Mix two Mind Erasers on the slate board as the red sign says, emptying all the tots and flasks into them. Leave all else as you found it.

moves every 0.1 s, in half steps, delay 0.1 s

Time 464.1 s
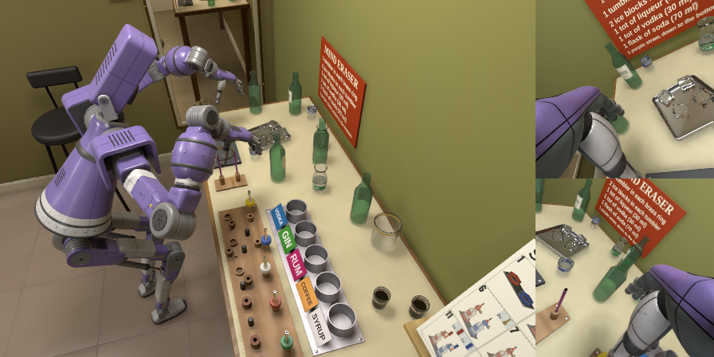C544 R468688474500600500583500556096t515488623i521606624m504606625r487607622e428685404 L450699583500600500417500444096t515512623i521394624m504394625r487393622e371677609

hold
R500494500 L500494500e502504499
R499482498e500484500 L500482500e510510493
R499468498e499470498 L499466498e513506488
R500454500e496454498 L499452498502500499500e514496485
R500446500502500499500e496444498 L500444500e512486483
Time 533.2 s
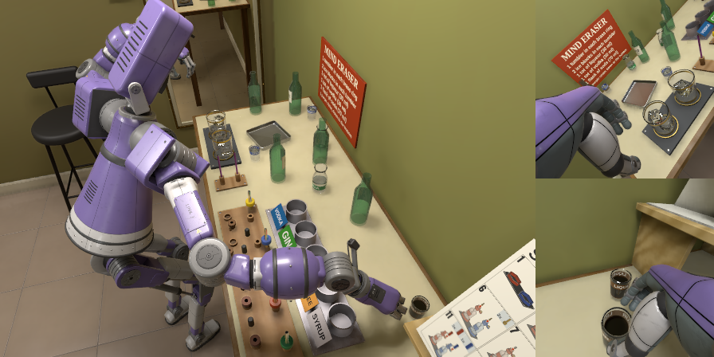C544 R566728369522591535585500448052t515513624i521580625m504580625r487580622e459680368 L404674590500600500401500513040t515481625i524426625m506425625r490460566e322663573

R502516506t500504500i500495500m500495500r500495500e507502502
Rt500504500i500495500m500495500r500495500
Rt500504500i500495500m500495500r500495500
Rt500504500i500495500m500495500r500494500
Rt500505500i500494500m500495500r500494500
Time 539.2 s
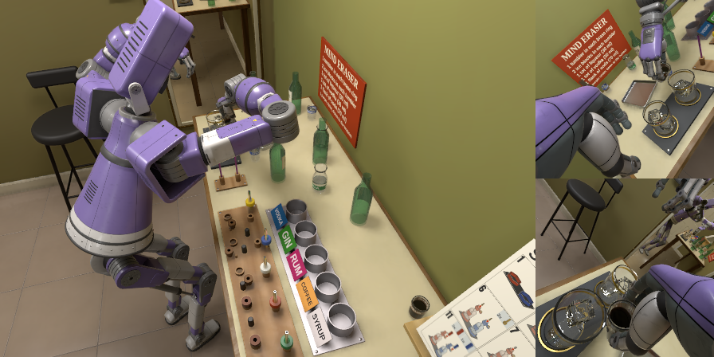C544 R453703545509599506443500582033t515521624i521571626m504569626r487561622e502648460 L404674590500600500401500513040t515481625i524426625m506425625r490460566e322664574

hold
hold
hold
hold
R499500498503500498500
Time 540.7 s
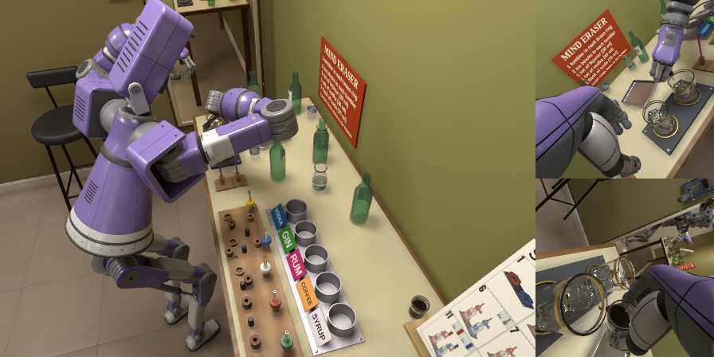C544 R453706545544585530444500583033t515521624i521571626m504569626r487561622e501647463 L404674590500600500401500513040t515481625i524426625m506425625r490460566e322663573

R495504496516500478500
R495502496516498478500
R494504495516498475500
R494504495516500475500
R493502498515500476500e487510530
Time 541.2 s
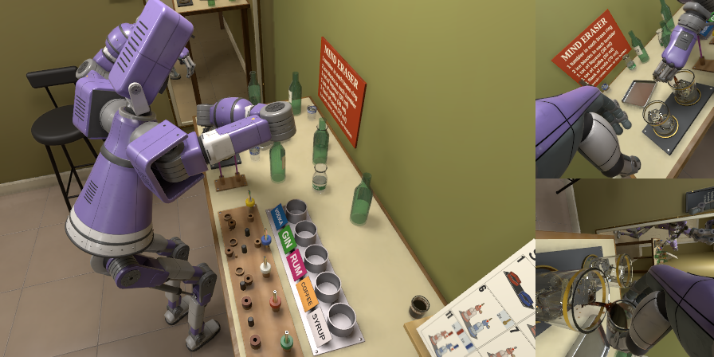C544 R452706544560569541443500582033t515521624i521571626m504569626r487561622e500652467 L404674590500600500401500513040t515481625i524426625m506425625r490460566e322663573

R495504496515500476500
R495502496518500477500
R494504495518500477500
R494504495515500476500
R492502496515500476500e479516533
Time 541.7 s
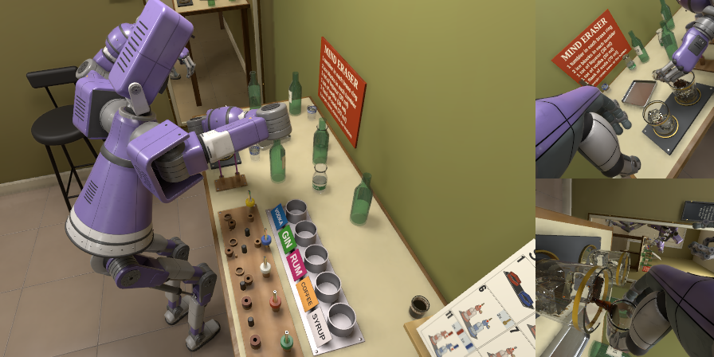C544 R451706544572548550443499582033t515521624i521571626m504569626r487561622e497657474 L404674590500600500401500513040t515481625i524426625m506425625r490460566e322663573

R492500496515500476500e479512533
R495500496514500479500e479514528
R495502496513500480500
R498500497511502484500
R498500497507502490500
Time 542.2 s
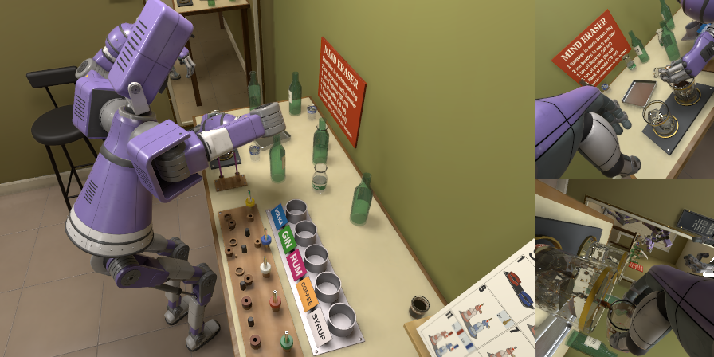C544 R449705543579527555443499582033t515521624i521571626m504569626r487561622e492660482 L404674590500600500401500513040t515481625i524426625m506425625r490460566e322663573

hold
R500500500
hold
hold
hold
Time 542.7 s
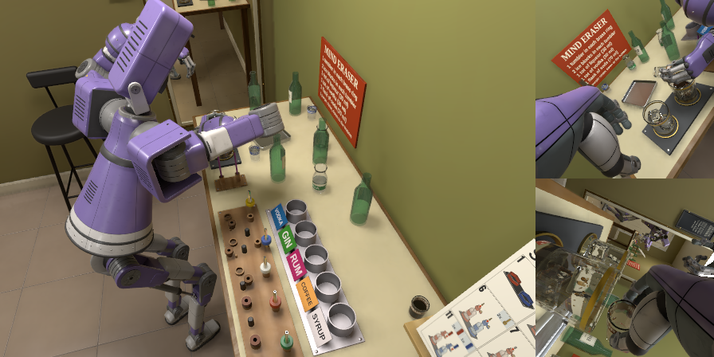C544 R449705543580523555444499583033t515521624i521571626m504569626r487561622e491662484 L404674590500600500401500513040t515481625i524426625m506425625r490460566e322663573

hold
hold
hold
hold
hold
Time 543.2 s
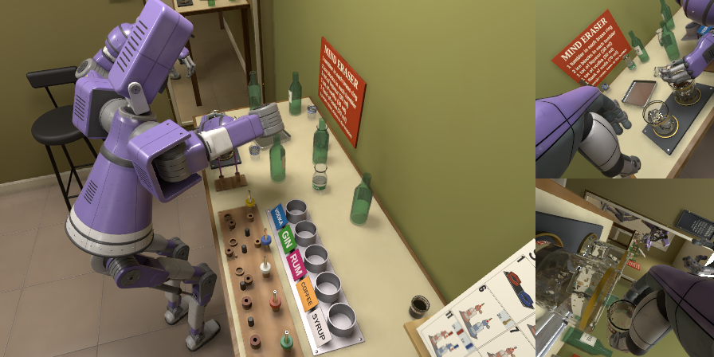C544 R449705543580523555444499583033t515521624i521571626m504569626r487561622e491662483 L404674590500600500401500513040t515481625i524426625m506425625r490460566e321663573

hold
hold
hold
hold
hold
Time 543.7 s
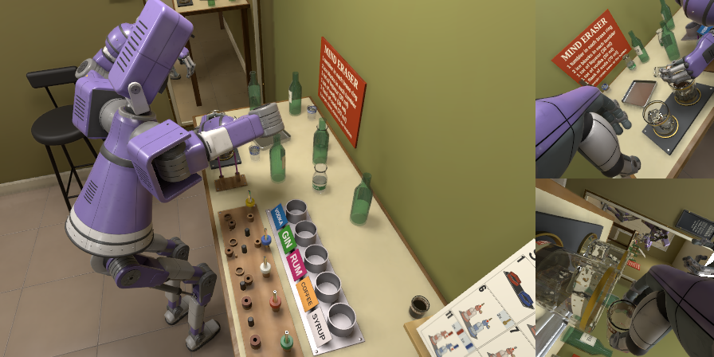C544 R449705543580523555444499583033t515521624i521571626m504569626r487561622e491662483 L404674590500600500401500513040t515481625i524426625m506425625r490460566e321663573

hold
R501498502497500502500
R501498502495500506500
R502494503491500514500e511484484
R505494504486500521500
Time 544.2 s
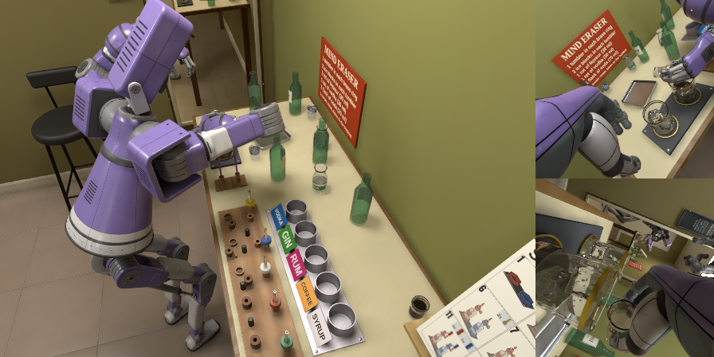C544 R449705543580527554444500583033t515521624i521571626m504569626r487561622e492661483 L404674590500600500401500513040t515481625i524426625m506425625r490460566e321663573

R508490507480500527500
R509490506478498531500e522466459
R509486506477498532500
R509484506478500531500
R510480507480502530500
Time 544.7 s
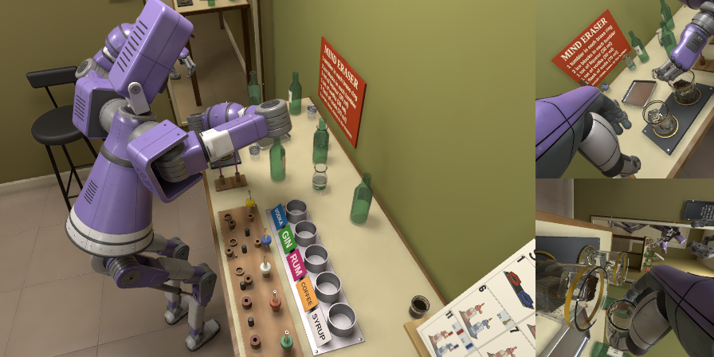C544 R451704544569556547443501582033t515521624i521571626m504569626r487561622e497654474 L404674590500600500401500513040t515481625i524426625m506425625r490460566e321663573

R515478504486504528500
R536466498497512522500
R561456492508520517500
R583452481514526515500e524488418
R595454470515530516500e521490404
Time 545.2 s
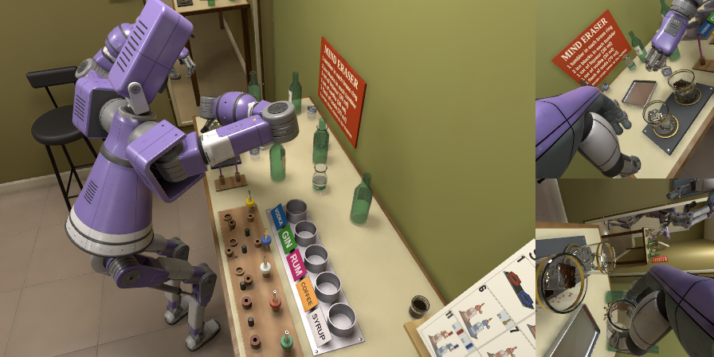C544 R460696543559571538453493588033t515521624i521571626m504569626r487561622e502648461 L404674590500600500401500513040t515481625i524426625m506425625r490460566e321663573

R600460460515532516500
R601464455516532515500
R598472444516532515500
R592476439515532516500e497514392
R591480432515532516500e488512390
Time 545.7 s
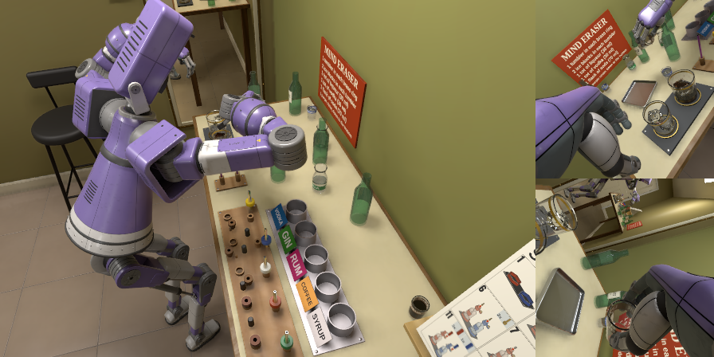C544 R486687531558575532482474595033t515521624i521571626m504569626r487561622e506650434 L404674590500600500401500513040t515481625i524426625m506425625r490460566e321663573

R587484430515532514500e481514397
R586488424515532514500
R579494422514532515500
R578496414515532516500
R574498415515532516500
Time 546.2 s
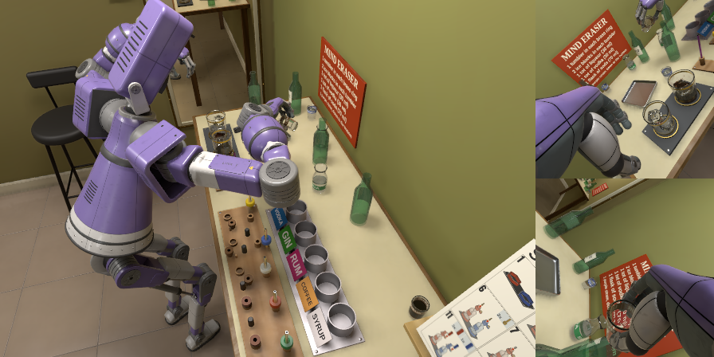C544 R508684511555579526513461591033t515521624i521571626m504569626r487561622e500654406 L404674590500600500401500513040t515481625i524426625m506425625r490460566e322663573

R572502409515532516500
R569504409515532516500
R565508407514532515500
R561510405514532515500
R558512404516532515500e439520441 Le499500498
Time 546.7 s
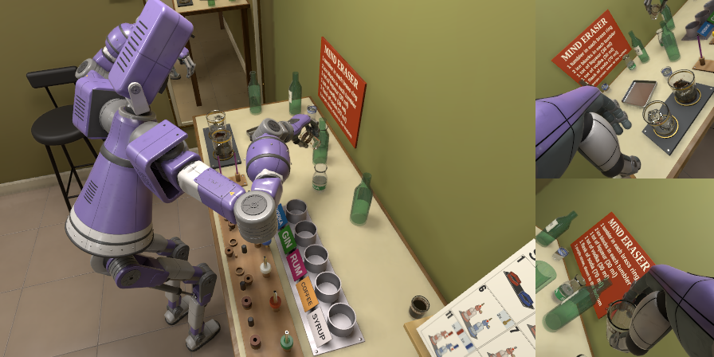C544 R526685487550584522544454577033t515521624i521571626m504569626r487561622e486659384 L404674590500600500401500513040t515481625i524426625m506425625r490460566e321663573

R557514403516532515500
R552516402514530515500
R552518399514532515500
R550520396515532516500e445514466
R546522398515532516500e450516473
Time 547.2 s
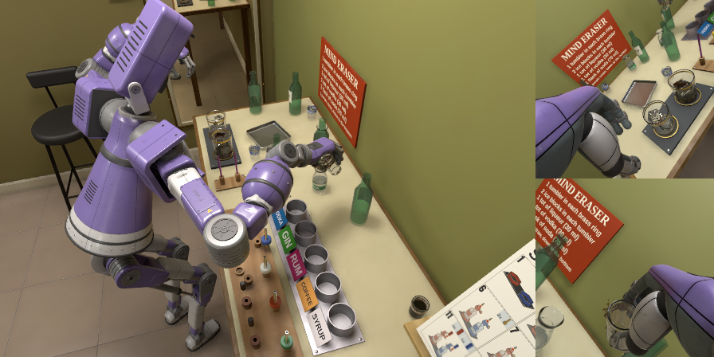C544 R540689460544588521570453554033t515521624i521571626m504569626r487561622e470663371 L404674590500600500401500513040t515481625i524426625m506425625r490460566e321663573

R545524397515532516500e455514476
R542524399515532516500e461508481
R540528396515534516500e465504483
R538528397516532515500e472504489
R536532394516532515500e473504490
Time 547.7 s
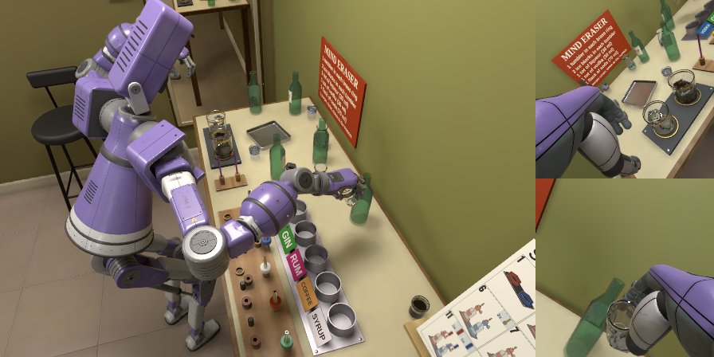C544 R551696433536591522588459524033t515521624i521571626m504569626r487561622e458666365 L404674590500600500401500513040t515481625i524426625m506425625r490460566e322663573

R534534395515532516500e478504491
R531536395515534516500e486502495
R531536395515534516500e493502498
R528536397515534516500e497502500
R526540398515532516500e503502500
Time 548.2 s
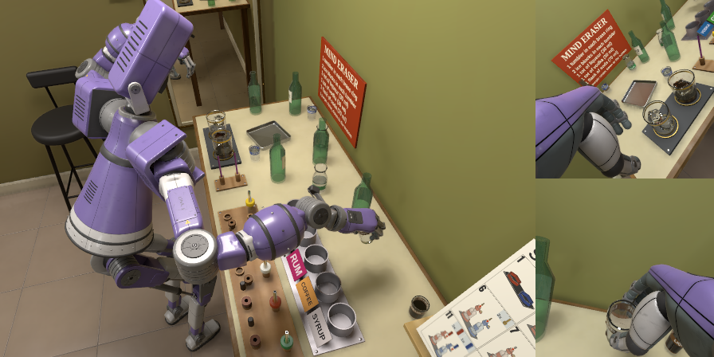C544 R559705406529592526596472491033t515521624i521571626m504569626r487561622e453667363 L404674590500600500401500513040t515481625i524426625m506425625r490460566e321663573

R525544399515532516500e507500502
R523546400515532516500e514500505
R520550403515534516500e519506508
R518554410514532515500
R514558425512528513500
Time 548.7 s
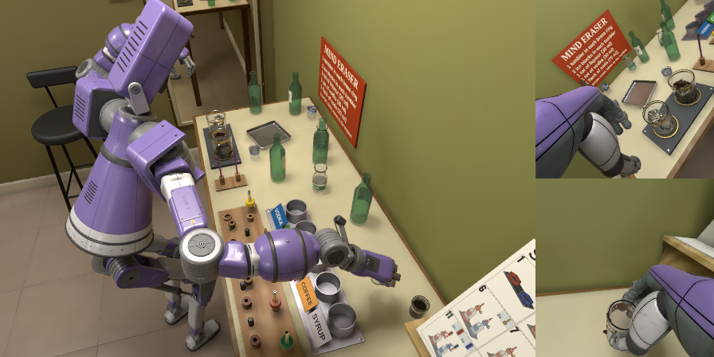C544 R564718380523592531591490460033t515521624i521571626m504569626r487561622e456667364 L404674590500600500401500513040t515481625i524426625m506425625r490460566e322663573

R509558446511524512500
R506546468506516508500
R502532489t503526493i499483496m500491497
R499518498500500500500t501509499i500494499m500497499
R500510500t500499500i500501500m500501500r500501500
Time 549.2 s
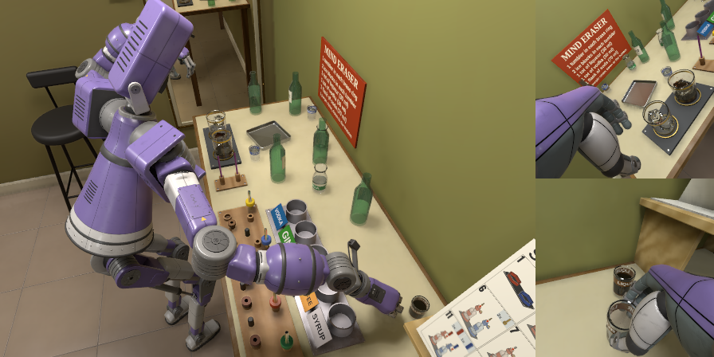C544 R566730370521592534585500448034t515521624i521571626m503569626r487561622e462668367 L404674590500600500401500513040t515481625i524426625m506425625r490460566e321663573

Rt500499500i500501500r500502500
Rt500499500i500502500m500502500r500503500
Rt500499500i500502500m500503500r500503500
Rt500496500i500505500m500506500r500507500
Rt500492499i500509499m500510499r500513500
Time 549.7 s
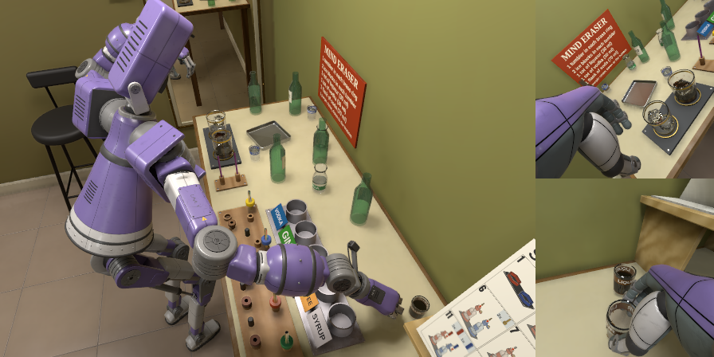C544 R566731370521591535585500448040t515518625i521574626m503572626r487565622e462669367 L404674590500600500401500513040t515481625i524426625m506425625r490460566e321663573

Rt500488499i500512499m500513499r500518500
Rt500492499
Rt500496500r500510500
hold
hold
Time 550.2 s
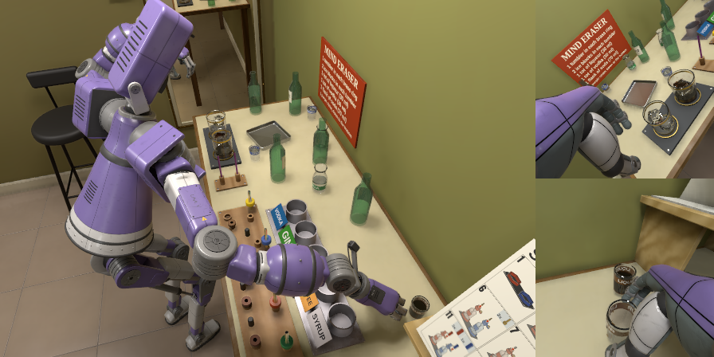C544 R566731370521591534585500448065t515507624i521587625m503586625r487585622e462669367 L404674590500600500401500513040t515481625i524426625m506425625r490460566e321663573

hold
hold
hold
hold
hold
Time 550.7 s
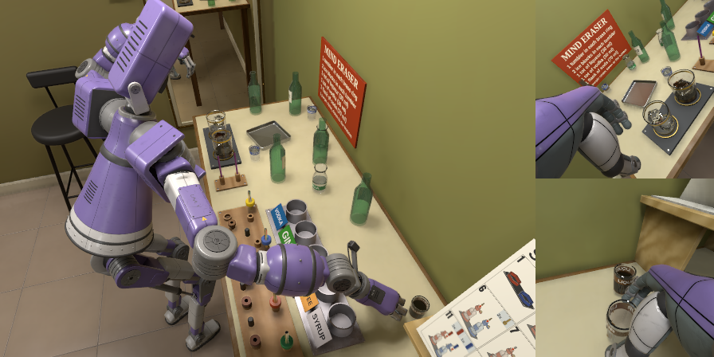C544 R566731370521591534585500448065t515507624i521587625m503586625r487587622e462669367 L404674590500600500401500513040t515481625i524426625m506425625r490460566e321663573

hold
hold
hold
hold
hold
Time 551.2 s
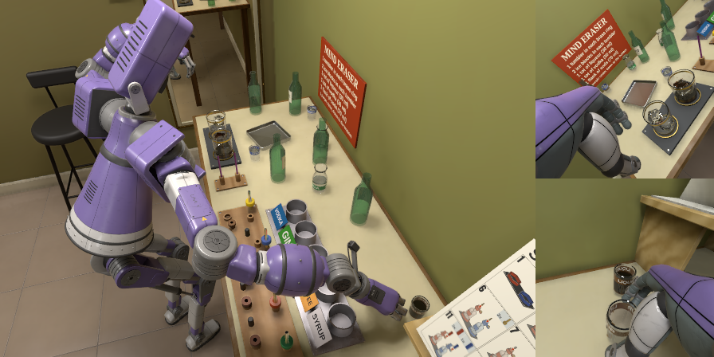C544 R566731370521591534585500448065t515507624i521587625m503586625r487587622e462669367 L404674590500600500401500513040t515481625i524426625m506425625r490460566e321663573

hold
hold
R498490497
R494478492498500501500
R493468490491498502500
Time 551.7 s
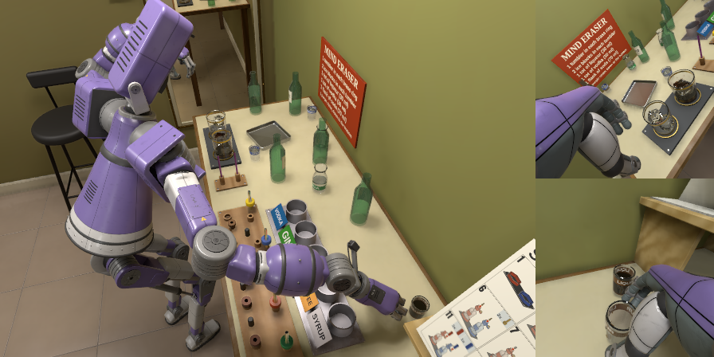C544 R566729370521591534585500448065t515507624i521587625m503586625r487587622e462669367 L404674590500600500401500513040t515481625i524426625m506425625r490460566e321663573

R494464489482494503500
R498466491475490506500
R502468493467488509500
R506468495462488509500
R512470496462486509500e522490509
